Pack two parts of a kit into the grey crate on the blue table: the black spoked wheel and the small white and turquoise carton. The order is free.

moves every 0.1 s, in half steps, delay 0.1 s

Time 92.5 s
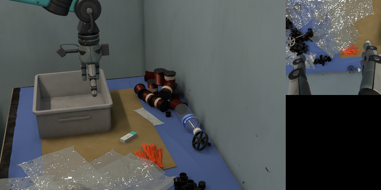C524 R460631569500600500482500598106t500436622i519562623m500562623r481562623

hold
R505510513500496500500t500503500i500496500m500496500r500496500
R509528531500492500500t500507500i500493500m500493500r500493500
R515544548500488500500t500510500i500491500m500491500r500491500
R518556562500484500500t500510499i500490499m500490499r500490499
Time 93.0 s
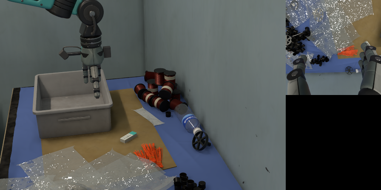C524 R462636574500600500477500597101t500441622i519557624m500557624r481557624

R521562571500482500500t500509499i500490499m500490499r500490499
R523566573500480500500t500508500i500489500m500489500r500489500
R523566573500480500500t500507500i500489500m500489500r500489500
R522566575500480498500t500506500i500489500m500489500r500489500
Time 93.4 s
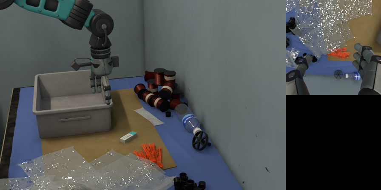C524 R466650589499600500464500593078t500451622i519544623m500544623r481544623

R520566575500480498500t500507500i500489500m500489500r500489500
R520566575502480500500t500508499i500489500m500489500r500489500
R523566573502480500500t500509499i500495500m500495500r500495500
R523566573500480498500t500510500i500495500m500495500r500495500
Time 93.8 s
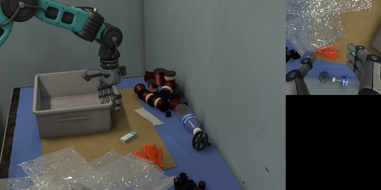C524 R471664606499600500450499586058t500458622i519531623m500531623r481531623

R522566575500480498500t500510500
R522566575500480500500t500506500i500499500m500499500r500499500
R520568575500480500500t500508499i500494499m500494499r500494499
R520566575502482500500t500501500i500499500m500499500r500499500
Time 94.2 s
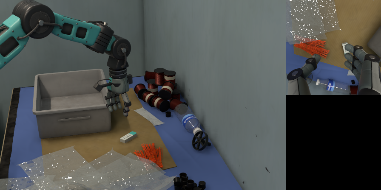C524 R476679622499600499437500578046t500467622i519528623m500528623r481528623

R521562569502482498500t500503500
R518558562500482498500
R516550556500486500500
R515542548500488500500
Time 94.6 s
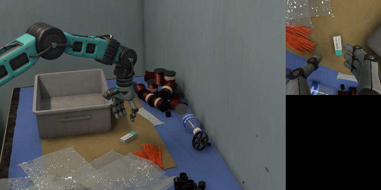C524 R480693637500600500427500568042t500470622i519527623m500527623r481527623

R509528529502492498500
R503510512
R502500502500500500500
hold
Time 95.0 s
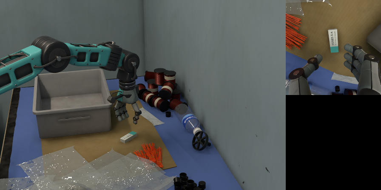C524 R482697643500600500424500565041t500471622i519527623m500527623r481527623

hold
R500504500
R496526498500498500500
R495550493500496500500
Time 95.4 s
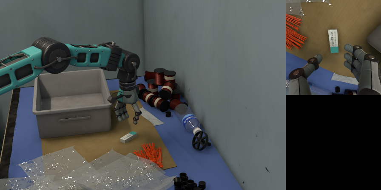C524 R482698643500600500424500565041t500471622i519527623m500527623r481527623

R495558493
R496556498500498500500
R498550500
R500536500
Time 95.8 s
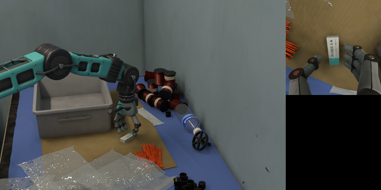C524 R481711642500600500422500563041t500471622i519527623m500527623r481527623

R500520500
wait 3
Rt500503500i500497500m500497500r500497500
Rt500507500i500493500m500493500r500493500
Rt500510500i500490500m500490500r500490500
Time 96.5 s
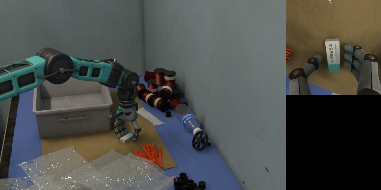C524 R481715642500600500422500563040t500471622i519527623m500527623r481527623

Rt500512500i500489500m500489500r500489500
Rt500503500i500499500m500499500r500499500
Rt500507498i500496499m500496499r500496499
Rt500511496i500494498m500494498r500494498
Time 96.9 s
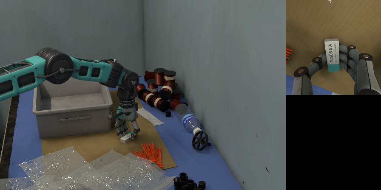C524 R481715642500600500422500563022t500480622i519517623m500517623r481517623

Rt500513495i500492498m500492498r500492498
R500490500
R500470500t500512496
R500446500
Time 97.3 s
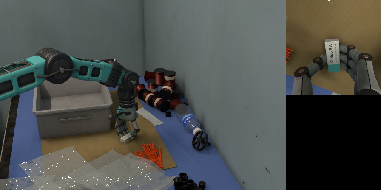C524 R481714642500600500422500563019t500482621i519516623m500516623r481516623

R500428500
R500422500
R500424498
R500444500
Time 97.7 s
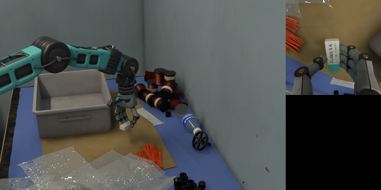C524 R481699642500600500422500563019t500482621i519517623m500517623r481517623

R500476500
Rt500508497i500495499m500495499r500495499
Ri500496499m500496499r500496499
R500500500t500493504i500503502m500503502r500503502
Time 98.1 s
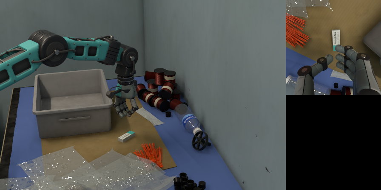C524 R481692641500600500422500563002t500493618i519510621m500510621r481510621

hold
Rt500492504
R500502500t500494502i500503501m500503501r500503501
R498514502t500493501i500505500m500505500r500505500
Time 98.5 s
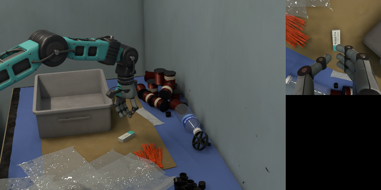C524 R481692641500600500422500563010t500488621i519512623m500512623r481512623

R496528502t500491501i500508500m500508500r500508500
R496534504502500502500t500489500i500510500m500510500r500510500
R498532504t500489500i500511500m500511500r500511500
R498532502
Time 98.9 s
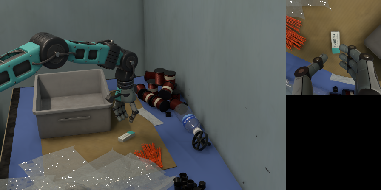C524 R480697642499600500422499563025t500480622i519520623m500520623r481520623

R496534504502500500500
R496534504
R498534502
R498536500500500502500
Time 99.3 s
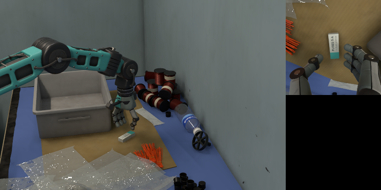C524 R479704643499600501422498563040t500472622i519527623m500527623r481527623

R500534500
R500534500
R500530502
R500518500
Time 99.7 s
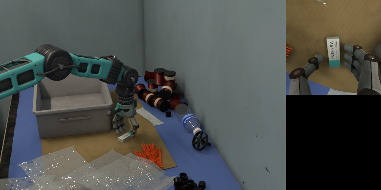C524 R479712643498600501422497563041t500472622i519527623m500527623r481527623

R500506500
hold
hold
Rt500502500i500498500m500498500r500498500
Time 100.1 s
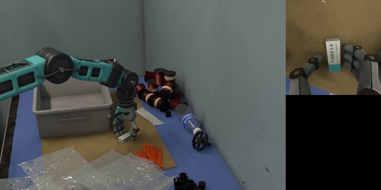C524 R479715643498600501422497563040t500472622i519527623m500527623r481527623

Rt500505500i500495500m500495500r500495500
Rt500508500i500492500m500492500r500492500
Rt500511500i500490500m500490500r500490500
Rt500506500i500495500m500495500r500495500
Rt500505498i500497499m500497499r500497499
Rt500509497i500495499m500495499r500495499
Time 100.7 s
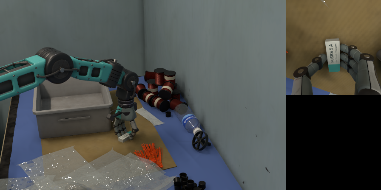C524 R479715643498600501422497563023t500480622i519518623m500518623r481518623

Rt500514495i500493498m500493498r500493498
R500498500i500493498m500493498r500493498
R500480500i500493498m500493498r500493498
R500460500
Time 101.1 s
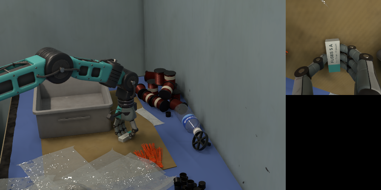C524 R479715643498600501422497563019t500483621i519517623m500517623r481517623

R500438500
R500426500
R498422500
R498430500
